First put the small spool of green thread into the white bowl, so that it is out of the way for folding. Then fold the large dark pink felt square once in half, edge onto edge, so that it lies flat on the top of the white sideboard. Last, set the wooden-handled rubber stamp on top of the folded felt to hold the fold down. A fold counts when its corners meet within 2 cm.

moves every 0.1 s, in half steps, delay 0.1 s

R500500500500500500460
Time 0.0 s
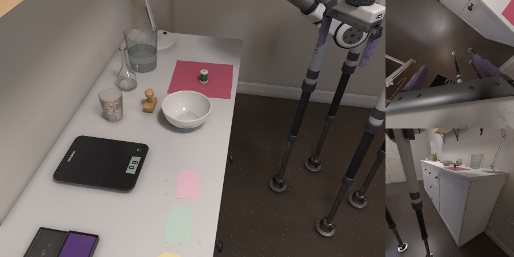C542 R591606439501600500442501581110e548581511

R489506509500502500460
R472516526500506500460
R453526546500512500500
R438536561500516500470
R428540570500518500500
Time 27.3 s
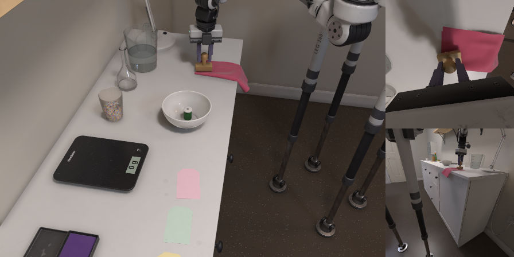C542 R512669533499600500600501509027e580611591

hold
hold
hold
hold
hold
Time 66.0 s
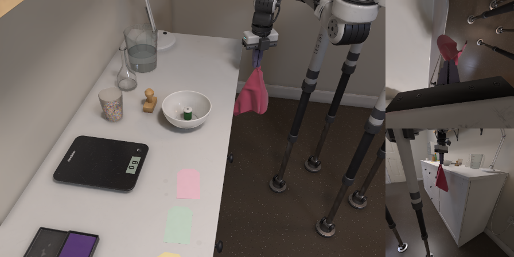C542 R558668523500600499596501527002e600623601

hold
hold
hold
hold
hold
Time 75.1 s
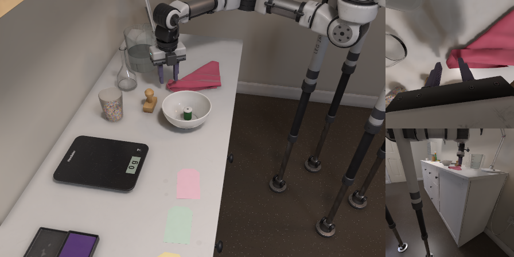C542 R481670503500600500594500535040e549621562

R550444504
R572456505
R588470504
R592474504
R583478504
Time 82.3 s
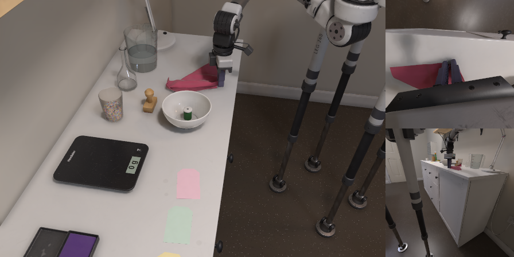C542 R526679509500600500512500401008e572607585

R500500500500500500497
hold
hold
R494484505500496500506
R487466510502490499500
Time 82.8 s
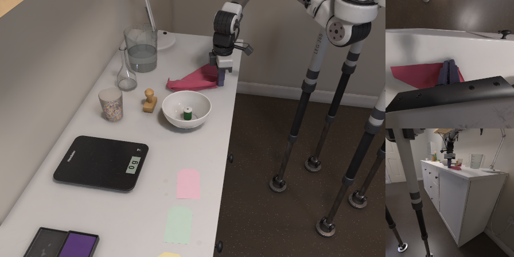C542 R526679509500600500512500401002e572607585

R480456518503486501500
R476458520504482505500
R468460527507476506500
R464464532508472507500
R459468536511470510500
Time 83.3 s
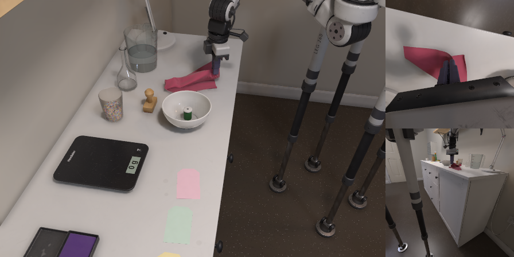C542 R520668514497600504528504404003e574602585

R457472537512468512500
R456476538514466511500
R455482540516466510500
R455490540516466510500e503500501
R455496540518466510500
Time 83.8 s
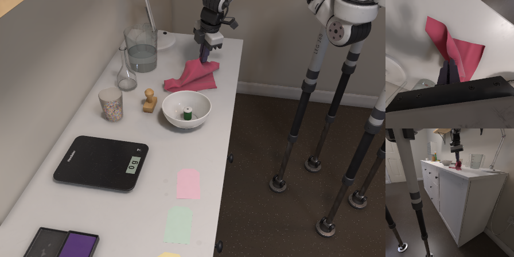C542 R509662524486598513552518417003e576599585

R455502540518466510500
R455504540518466510500
R456508539516468506500
R457510537515468504500
R460514533515472504500
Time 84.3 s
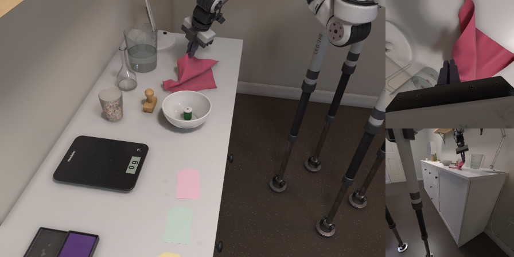C542 R498663534474594521572533439003e576599585

R464516532514474502500
R467520530512476501500
R469520529511476500500
R469522529511478500500
R468520527511478500500
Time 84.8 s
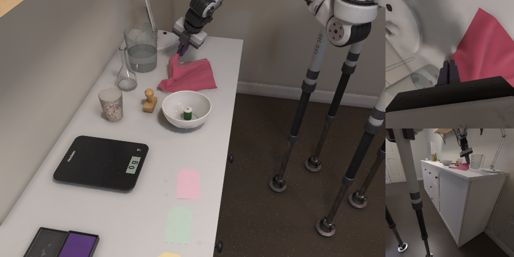C542 R489668542468592524583539460003e576601585

R473518523511480500500
R478514519509484500500
R487508510504490500500
hold
hold
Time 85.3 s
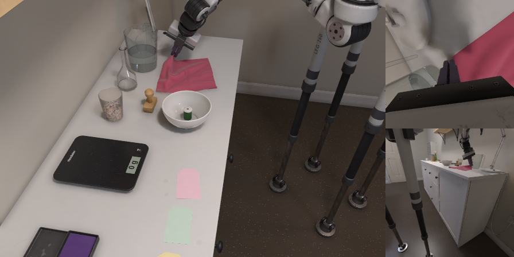C542 R483671546465590526588541475003e574603585

hold
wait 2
R492506506504494498500
R485514511505488496500
R480518514506484495500
R478518514506482495500
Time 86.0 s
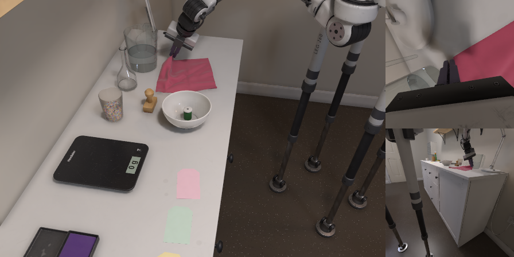C542 R482673548466590526589540480002e574604585

R480516514507482497500
R483514512505486498500
R490508507504492498500
hold
hold
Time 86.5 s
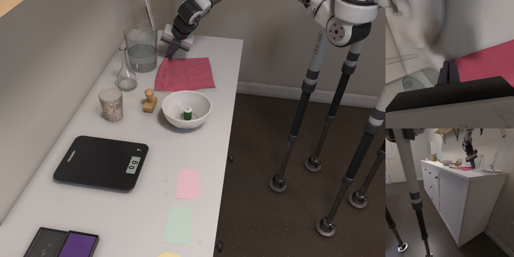C542 R478676550465590526592538492002e572606584

hold
R501500502500500500523
hold
R500500500
hold
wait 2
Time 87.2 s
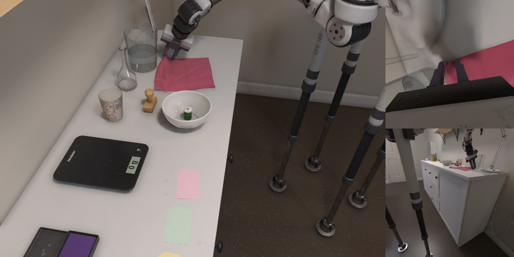C542 R478676550465590526592538492025e572606584

R504490498
R510472493
R519456483499498498500
R524448471498496495500
R530452454494494487500
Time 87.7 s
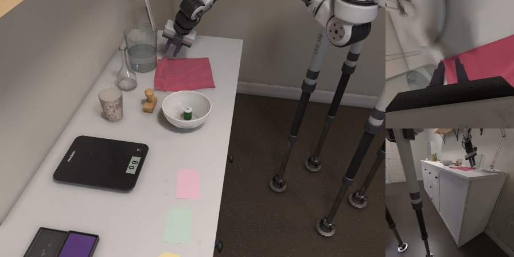C542 R480670548465590526592538493025e573603584

R534458434489492481500
R536466420487488475500
R538470415485486472500
R537472413485486472500
R539474412486486473500
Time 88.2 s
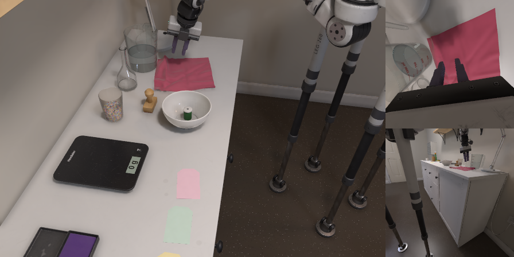C542 R489660530481597513598519499025e570598580

R539478412487486477500
R538480415488488479500
R532484426488492483500
R524488445492494488500
R514492467495496494500
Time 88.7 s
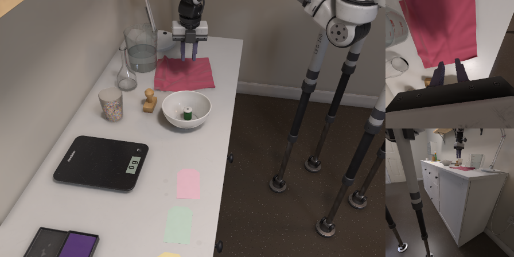C542 R498655510498600502600502508025e563598573

R508496483
R503498492
R501500497499500498500
hold
hold
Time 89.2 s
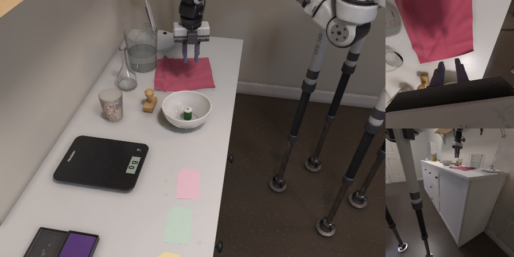C542 R500654506501600500600499510025e562598571

R500500500
R501502502500500500520
R511512515
R526524532
R540536550
R550544561e551526558
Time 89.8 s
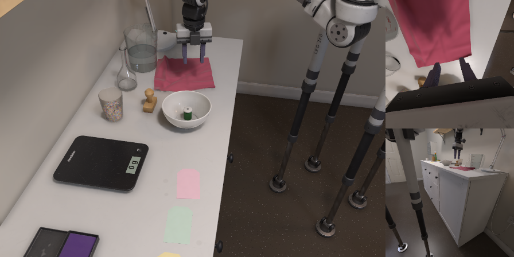C542 R502656509501600500599499510045e564599574

R552550566
R551550565
R544552555
R535556543
R520552526
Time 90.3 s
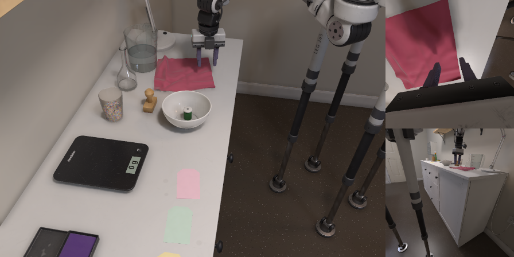C542 R515670526500600500600500510045e578605588

R509542509
R503532501
R500526500
R500516500
hold
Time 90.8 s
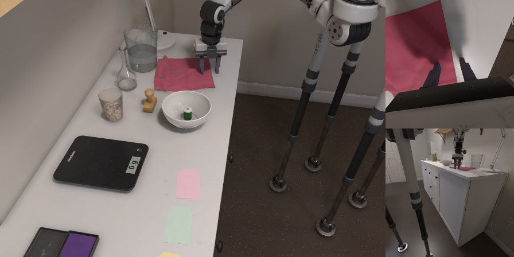C542 R517679528500600500600500510045e580610591

hold
R500504500499500498496
hold
hold
hold
R500504500500500500496
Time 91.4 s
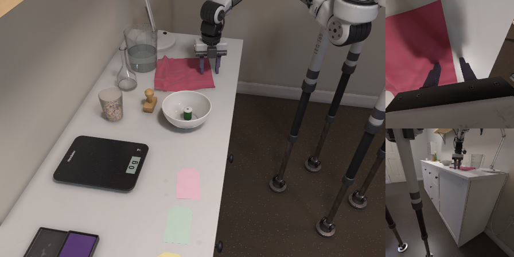C542 R517679528500600500600500510042e580610591

hold
R502504499501500497496
hold
R500504500501500497496
R501504502
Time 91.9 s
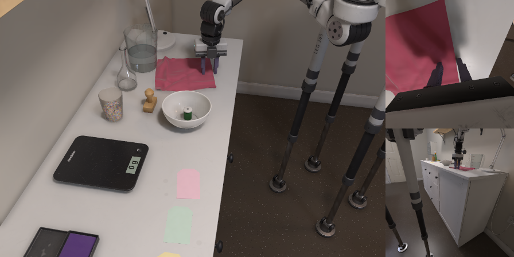C542 R517679528500600500600500510034e580610591

R501504502500500500496
hold
R502504499499500498496
hold
R502504499501500497496
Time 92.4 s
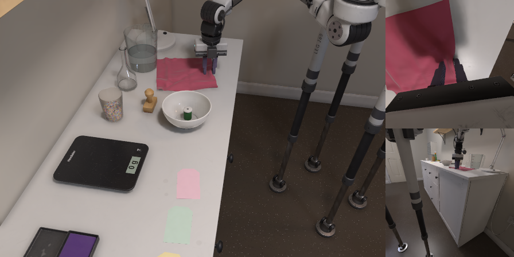C542 R517679528500600500600500510022e580610591

hold
R501504502502500499496
hold
R501504502499500498496
hold
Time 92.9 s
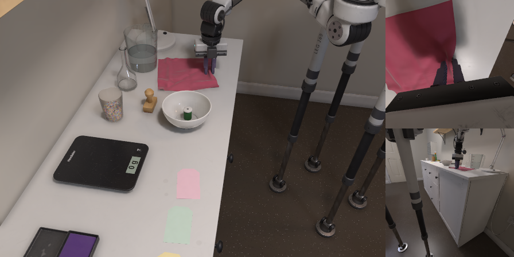C542 R517679528500600501600500510014e580610591

R500504500499500498497
hold
R502504499502500499497
hold
hold
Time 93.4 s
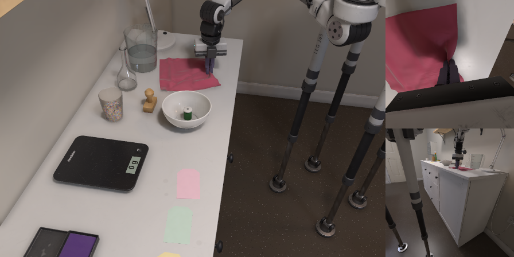C542 R517679528500600500600500510003e580610591

hold
R507498501
R514492502
R526492504
R532494503
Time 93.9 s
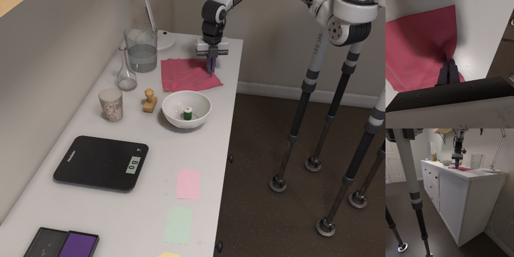C542 R519678528501600501600499510003e581610591

R531496501
R525498502
R516498502
R510500502
hold
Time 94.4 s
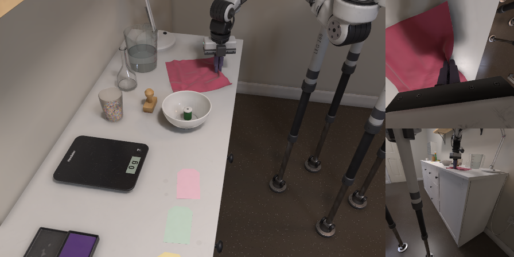C542 R525677529500600501600500510003e586608594

hold
hold
R495478498
R485454496
R470442492500498500500
R455446487500496500500
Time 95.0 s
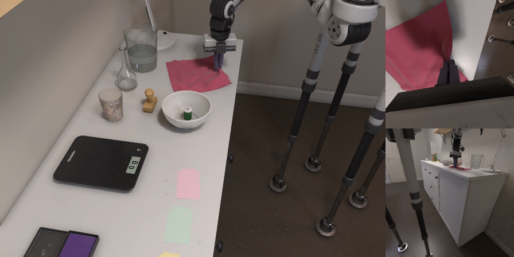C542 R525675529501600501600499510003e585606593

R438458484500494500500
R429472484500494500500
R424488482500494500500
R424500482500494500500
R428514482501494502500
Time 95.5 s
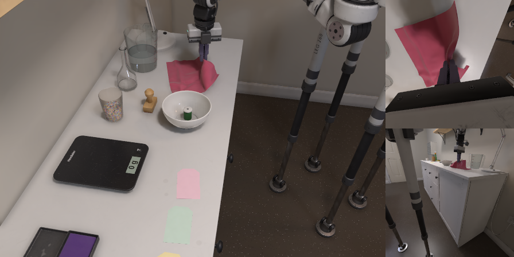C542 R509664525501600500599499514003e575604585

R433524482501494502500
R441532485
R450536487500496500500
R463538490
R475534494499498503500
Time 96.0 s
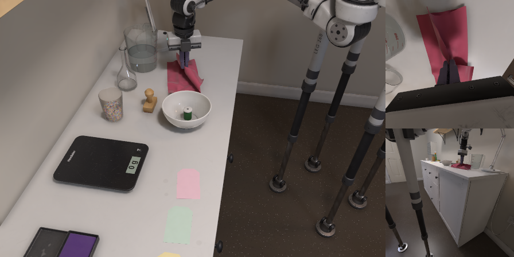C542 R493670520501600500598499519003e563608576

R488522497
hold
hold
hold
R496500500500508500500
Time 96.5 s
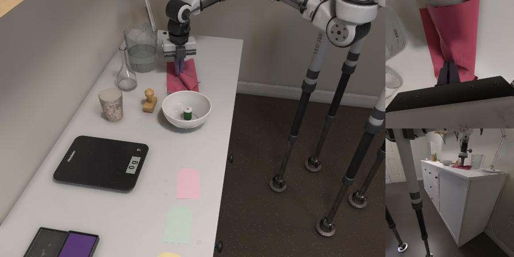C542 R490675520500600500598500519003e560611575

R491500500500516500500
R488502499500520500500
R488502499500516500500
R493500499500510500500
hold
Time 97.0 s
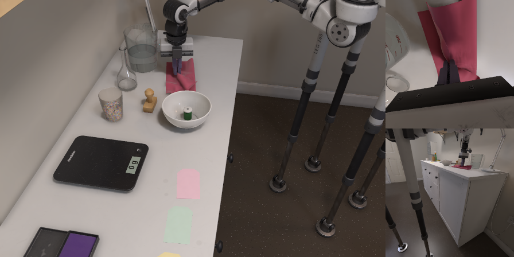C542 R487675519501600500600499507003e559611574

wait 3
R500500500500500500540
R500500500500500500540
R500500500500500500540
R500500500500500500540
R500500500500500500540
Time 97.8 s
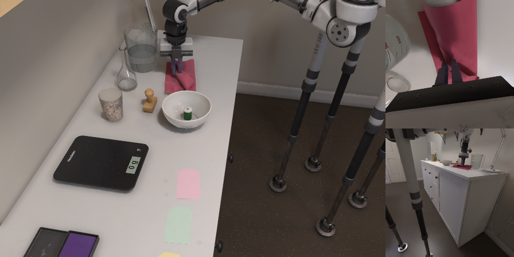C542 R487675519501600500600499506017e559611573

R500500500500500500532
hold
hold
hold
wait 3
R500474500
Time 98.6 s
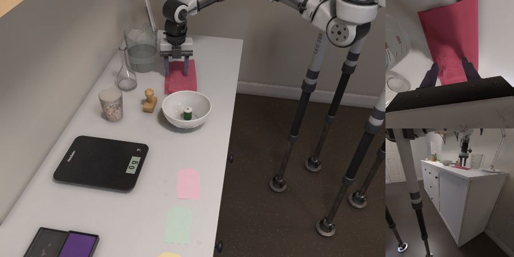C542 R487675519501600500600499506056e559611573

R497446493
R483430468503500501500
R472432438506500499500
R462442412509500500500
R458454403509500500500
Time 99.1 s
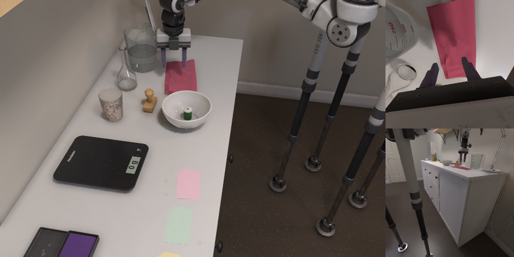C542 R485663513500600502600499506056e556605567

R456470397508500503500
R452480394508500503500
R454490393507500501500
R456498399507500501500
R466502421507500501500
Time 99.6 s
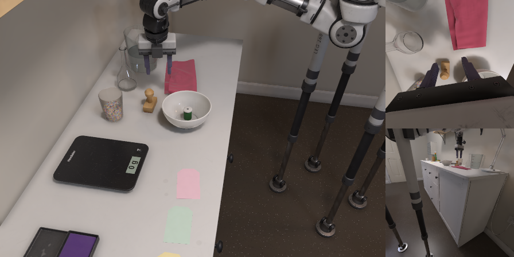C542 R474655487500600509600499506056e543602540

R475502445505500502500
R485500472
R494500487
R498500496
hold
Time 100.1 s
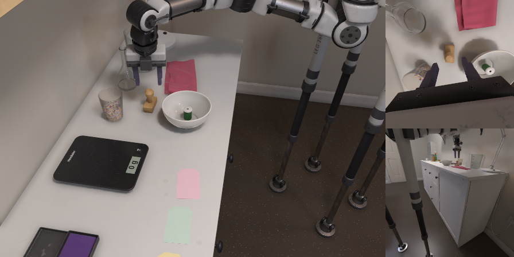C542 R468656475500599512600499506056e539604523

hold
R499518503
R497538503
R497556503
R496558502
R499550503
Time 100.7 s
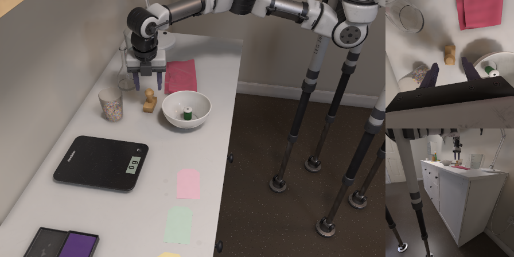C542 R468662475500599512600499506056e538607524

R500538504
R499520503
hold
hold
hold
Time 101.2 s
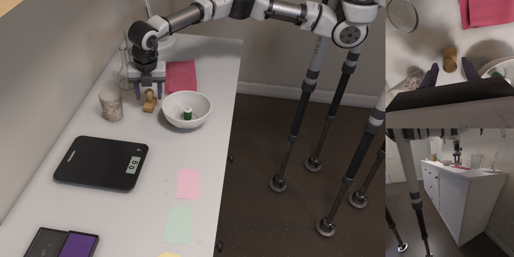C542 R467670476500599512600499506056e538611525

R500500500500500500460
R500500500500500500460
R500500500500500500460
R500500500500500500460
R500500500500500500468
hold
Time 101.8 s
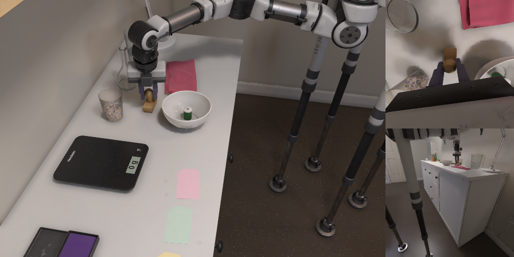C542 R467670476500599512600499506028e538611525

R503488501
R503464501
R512446517
R526444548
R537458578500498500500
R545478594
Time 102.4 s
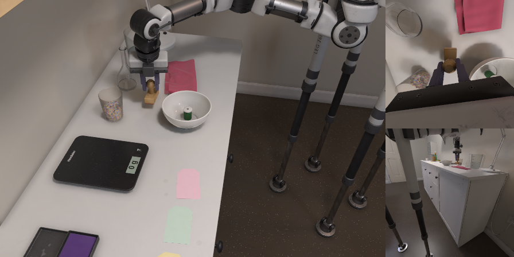C542 R470662479499599512600500506028e540606530

R547496599
R548502601
R548502601
R546502598501500497500
R542510588
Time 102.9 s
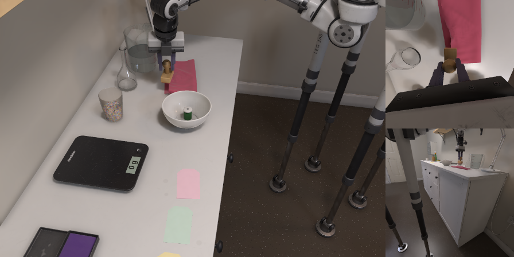C542 R481659504499599512600501507028e550601556

R535524572499498498500
R525534550
R511538524
R502534505
R500528500
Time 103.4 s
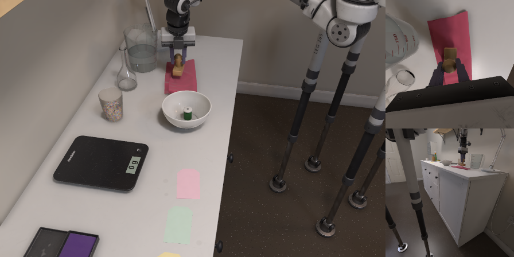C542 R489665520499599512600500508028e559602570

R500516500
hold
hold
hold
R500500500500500500528
hold
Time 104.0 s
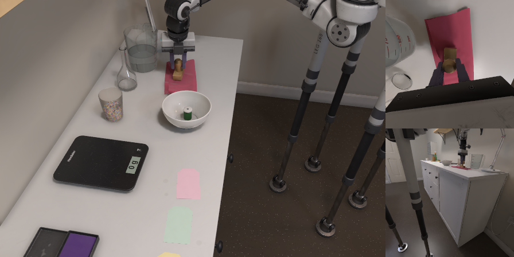C542 R489669520499599512600500508028e558604570

hold
hold
hold
hold
R499488498
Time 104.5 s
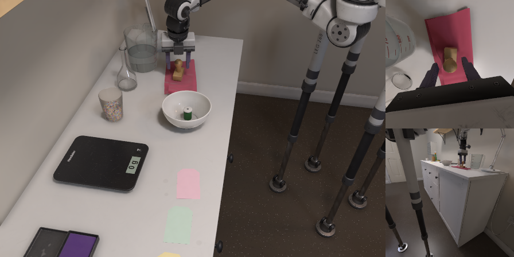C542 R489669520499599512600500508056e558604570

R500466496
R502442484
R505426472
R512424453
R518428439
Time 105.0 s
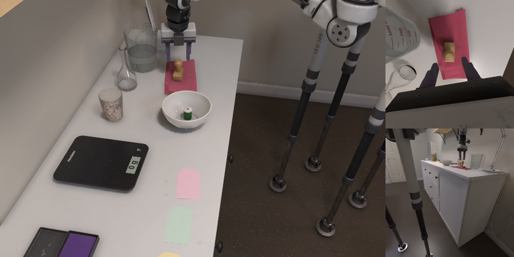C542 R489657516499599512600500508056e558599568

R520442438
R516458449
R510474469
hold
R501498497
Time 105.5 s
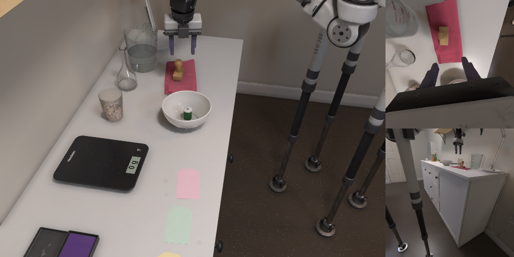C542 R493645504499599512600500508056e556592561

hold
hold
hold
hold
hold
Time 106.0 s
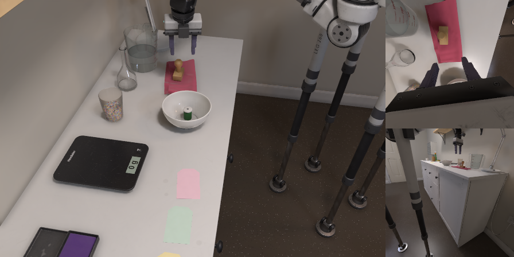C542 R493645504499599512600500508056e556592561

hold
hold
hold
hold
hold
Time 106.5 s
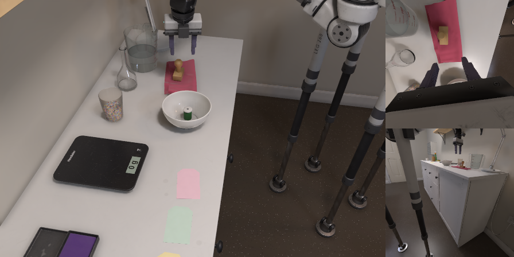C542 R493645504499599512600500508056e556592561

done
